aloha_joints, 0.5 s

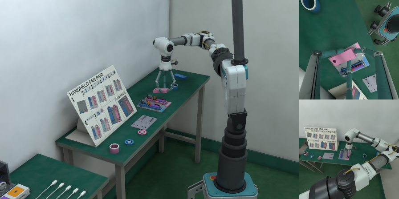R joints 72 89 -59 123 -88 94 125, 379 -363 86, 1 0 -100, 0 100 0, 37, tips 0 -26 199, 20 12 199, -22 13 199. Torso joints 243. Base. Camera 550 1823 1097, -3 -90 -44, -100 3 0
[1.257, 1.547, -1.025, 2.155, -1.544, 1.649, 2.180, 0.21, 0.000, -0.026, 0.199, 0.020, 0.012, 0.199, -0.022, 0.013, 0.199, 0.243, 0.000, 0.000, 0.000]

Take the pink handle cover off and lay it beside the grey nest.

[1.271, 1.714, -1.231, 2.142, -1.586, 1.452, 2.015, 0.13, 0.000, -0.016, 0.196, 0.009, 0.006, 0.196, -0.009, 0.005, 0.195, 0.243, 0.000, 0.000, 0.000]
